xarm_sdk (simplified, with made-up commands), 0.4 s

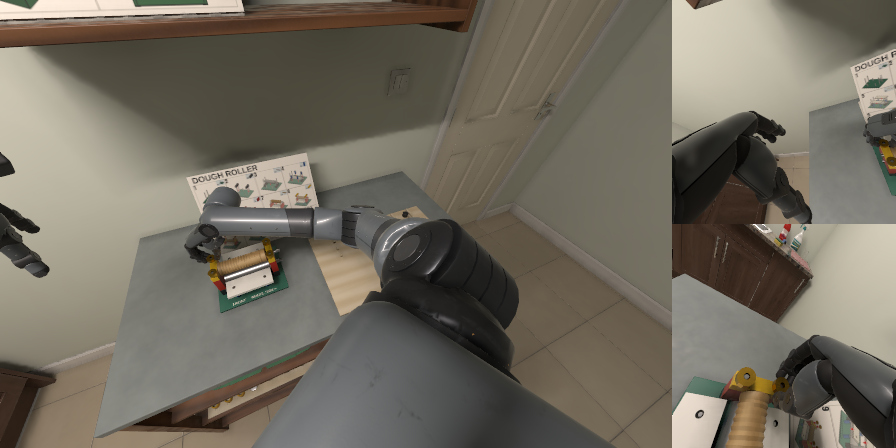R 647 -148 133, -1 0 -100, 74 67 -1, 16, tips 16 31 123, 25 65 124, 6 62 124, -13 40 64. L 605 58 431, 0 0 -100, -100 0 0, 96, tips 17 13 122, 29 -106 123, 6 -107 125, -18 -107 121. Base. Head -53 47. Camera 99 -64 711, 41 -54 -73, -80 -61 0
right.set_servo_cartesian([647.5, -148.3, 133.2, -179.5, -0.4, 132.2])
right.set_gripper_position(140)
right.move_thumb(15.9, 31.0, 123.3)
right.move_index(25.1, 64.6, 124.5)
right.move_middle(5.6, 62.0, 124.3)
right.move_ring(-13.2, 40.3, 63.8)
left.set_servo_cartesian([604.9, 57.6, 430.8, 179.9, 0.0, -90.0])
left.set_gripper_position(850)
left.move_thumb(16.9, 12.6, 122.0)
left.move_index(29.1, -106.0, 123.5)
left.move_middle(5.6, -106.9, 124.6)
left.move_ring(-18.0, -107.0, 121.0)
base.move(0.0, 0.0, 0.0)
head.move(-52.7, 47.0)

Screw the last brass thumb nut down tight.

right.set_servo_cartesian([647.7, -145.1, 133.3, -179.6, -0.1, 81.4])
right.set_gripper_position(6)
right.move_thumb(19.7, 50.0, 116.5)
right.move_index(24.1, 52.8, 121.4)
right.move_middle(5.6, 53.1, 120.6)
right.move_ring(-13.2, 40.3, 58.9)
left.set_servo_cartesian([604.3, 57.9, 430.5, 180.0, 0.0, -90.0])
base.move(-0.1, 0.0, 0.0)
